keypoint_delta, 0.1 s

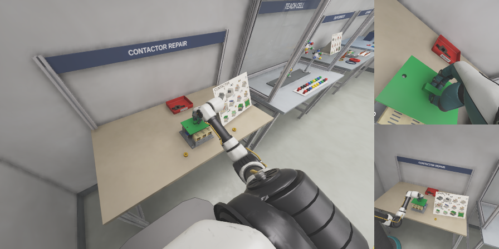R 65 569 579, -2 100 3, -52 -3 85, 11, tips 15 33 124, 24 59 126, 6 59 126, -10 43 56, -22 42 51. Base. Head -32 46. Camera 708, 0 72 69, 100 0 0

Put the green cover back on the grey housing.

R500504499493499510505500491t503517495i498492497m499491496r500500500l501499501 B500500500
